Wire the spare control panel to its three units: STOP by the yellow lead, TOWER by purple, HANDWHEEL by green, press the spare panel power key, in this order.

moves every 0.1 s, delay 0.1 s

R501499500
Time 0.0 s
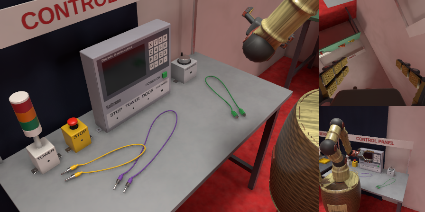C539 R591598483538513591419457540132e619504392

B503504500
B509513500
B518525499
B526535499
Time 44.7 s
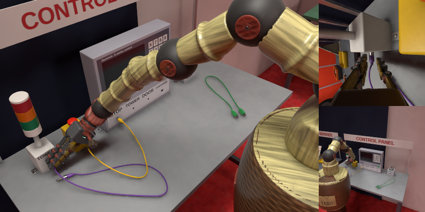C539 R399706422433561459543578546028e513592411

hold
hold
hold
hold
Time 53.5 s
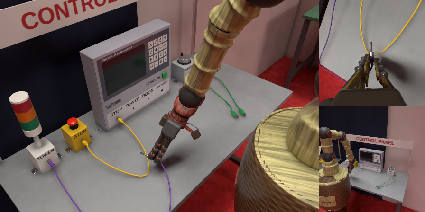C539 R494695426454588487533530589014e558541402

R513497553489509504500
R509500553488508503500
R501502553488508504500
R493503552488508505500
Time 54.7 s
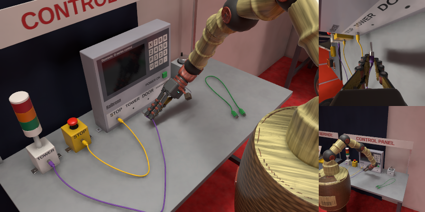C539 R487704488434565461546575547014e559579451

R490502508
Re490496515
R499496499
hold
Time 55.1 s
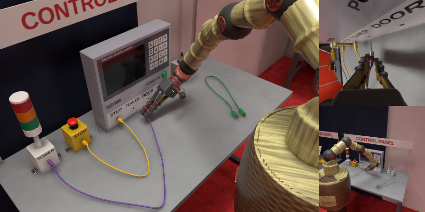C539 R482706493433564462546576546014e557584453

Re491494515
hold
hold
R500498498
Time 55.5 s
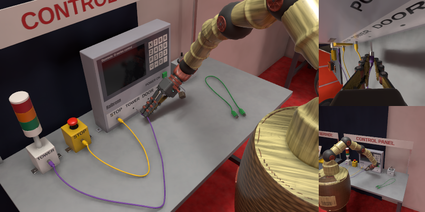C539 R482706493433564463546575547014e557584453

hold
hold
hold
R495498501
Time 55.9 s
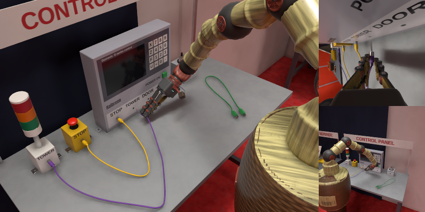C539 R482706492433564463546575547014e557584452

R490499503501499501500
R490499504
R494499504
R495497505
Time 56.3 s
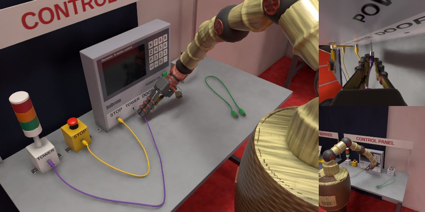C539 R478706494433564462545575548014e555587453

R495496505
R494497505
hold
hold
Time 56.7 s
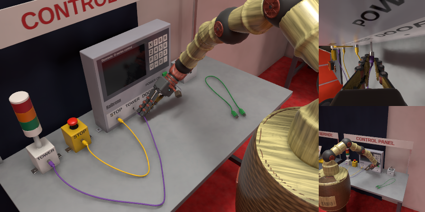C539 R478706494434564461545576547014e554589453

R501497500
R506497495
R512497490
R515496487
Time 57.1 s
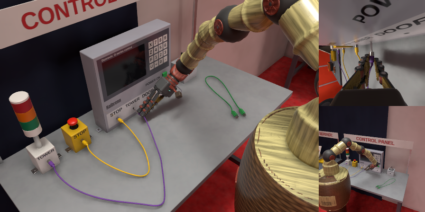C539 R479707494433564463545575548013e555587453

R511496491
R504497495
hold
hold
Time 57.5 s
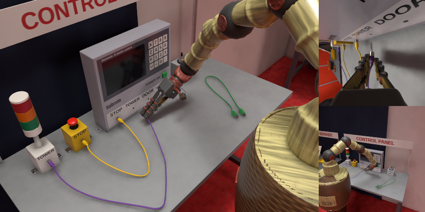C539 R482706491433564463545575548013e557584452

hold
hold
R496497504
R491497509501500501500
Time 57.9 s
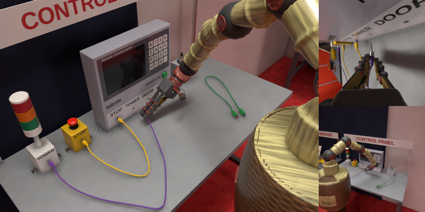C539 R482706491433564463545575548013e557584452

R491498509
R493498506
R494498504
R495497504
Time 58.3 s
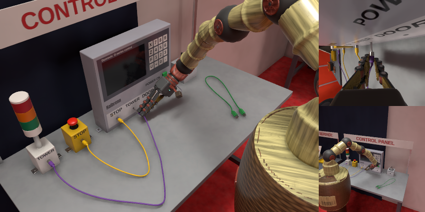C539 R478706495433564463545575548013e555587453

R497498502
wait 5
R501497499
hold
hold
R497497502
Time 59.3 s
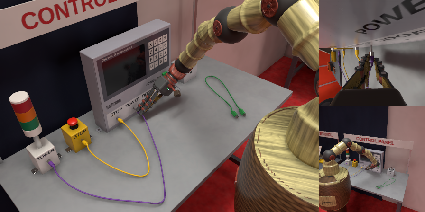C539 R477706496433564463545575548014e554588453

R494497506
R491498508
R489498510
R489498510
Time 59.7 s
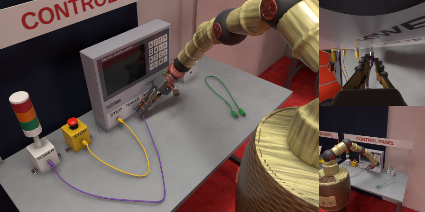C539 R475706498433564462544576548014e553590454

R487497511
R489498509
hold
hold
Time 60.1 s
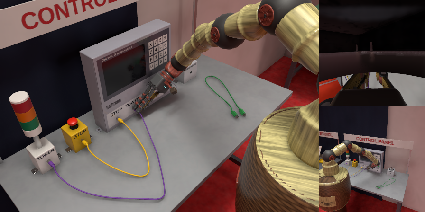C539 R473706500434564461544576548014e552594455

R498497501
R502498497501502500514
hold
R502498497
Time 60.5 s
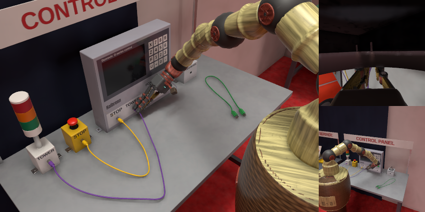C539 R473706500433564462545576548014e552592455

hold
hold
R502497497
hold
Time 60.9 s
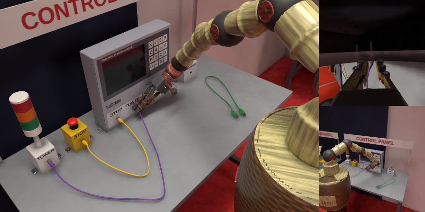C539 R473706500433564462545576548025e553591455

hold
hold
hold
R510491501
R521484503499502499507
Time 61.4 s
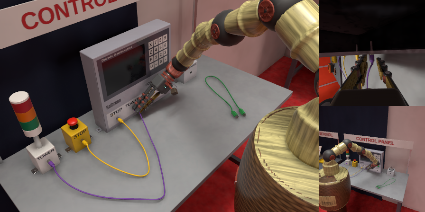C539 R474706500433564462545576548028e553591455

R530481505494507494500
R534483504489512488500
R534486504486516484500
R534488503484518482500
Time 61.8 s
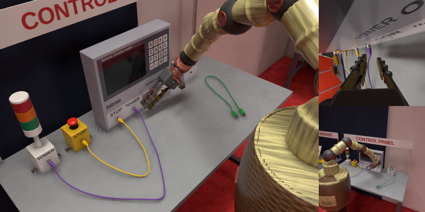C539 R485700502434566464556575536033e558580456

R533490502484520481500
R533489504484521481500
R533489503485521482500
R534489503486522482500
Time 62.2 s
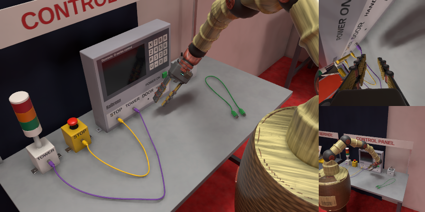C539 R500695503442574465579561498035e563568458

R534489503486523482500
R534490503487523482500
R534491503488523482500
R533491503488524482500
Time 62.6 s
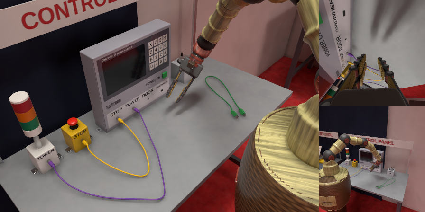C539 R515692505451581468584535459035e568558458

R534493504489525482500
R534494504490525482500
R534495503491525483500
R534495503491526483500
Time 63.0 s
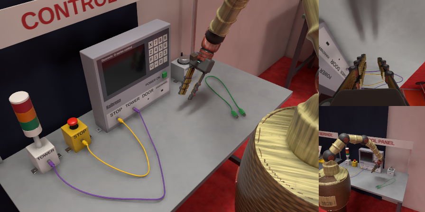C539 R529689506461587470567505426035e572551459

R534496503492526483500
R534497504493526483500
R534499503494527484500
R534500503495527484500
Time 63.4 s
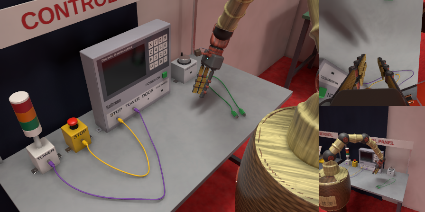C539 R542688508470591472537484409035e577546459

R535500504496527484500
R535501504496528484500
R534503503497528484500
R534504503498528484500
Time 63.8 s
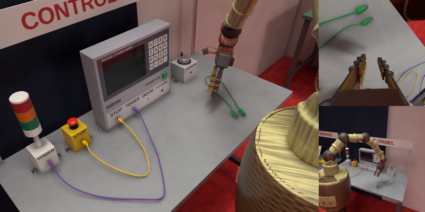C539 R559689509481595475486472405035e581543459

R534504503499529485500
R534504504500529485500
R535504504501528485500
R535504504501528486500
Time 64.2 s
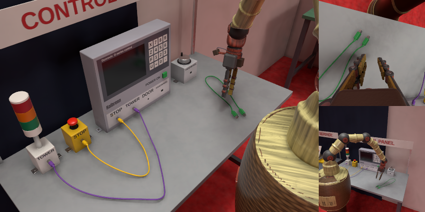C539 R574691511492597478442477422035e585543460

R533504503502528487500
R531503503503526487500
R525502502503521489500
R518501501502515493500
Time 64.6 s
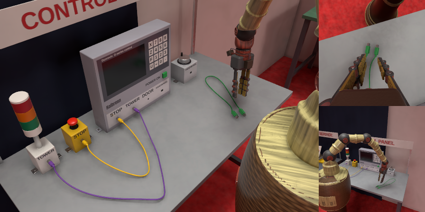C539 R588694512503598480412493452035e590543461

R509500500501508496500
R503499500
hold
Re499506497
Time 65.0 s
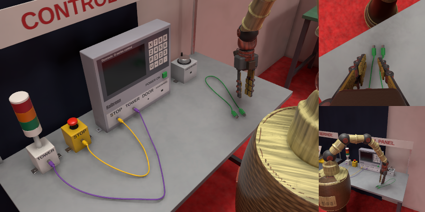C539 R593694513507598481406500465035e591544461

hold
hold
R500508495501500500497
R499520492501499500500
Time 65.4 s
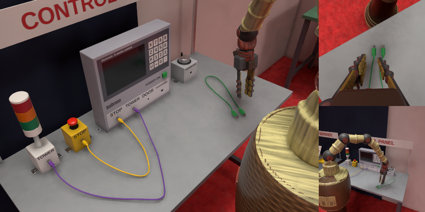C539 R593694513507598481406500465035e591544460

R498528489
R498530490
R499527491
R500522494
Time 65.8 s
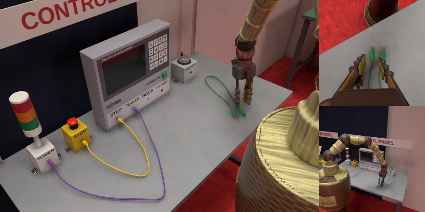C539 R592706510507598482407500464033e590552462

R500518497
R500515497501499501500
R500508499
R500503499501500500500
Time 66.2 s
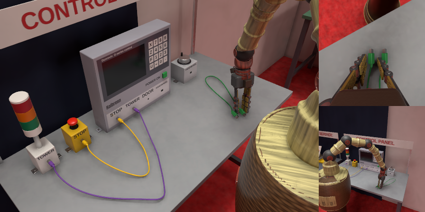C539 R592715508507598482407500464032e590559464

R500503499500500500468
hold
hold
hold
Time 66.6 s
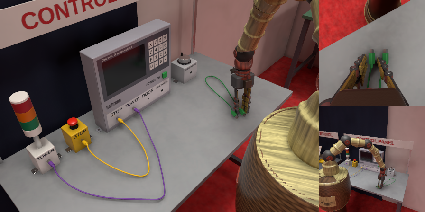C539 R592715508508598483407501464032e589559464

hold
hold
R498502497
hold
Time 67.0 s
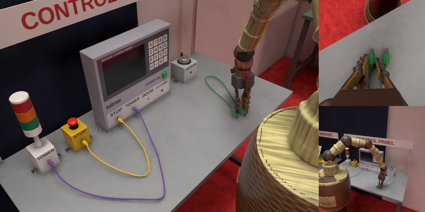C539 R592715509508598483407501464020e589559464

hold
hold
hold
hold
R499490497
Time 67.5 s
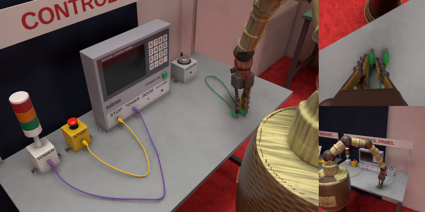C539 R592715509508598483407501464019e589559464

R498478497500498501500
R495471500502492501500
R490472499502485501500
R486479500503479501500
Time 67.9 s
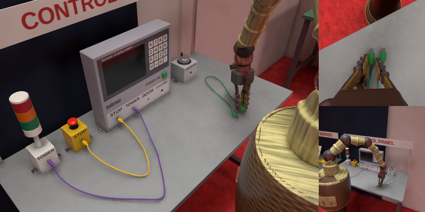C539 R590708509507599485409501459019e589552462

R483486502504476500500
R482490502504475500500
R482489502504475499500
R483488501504475499500
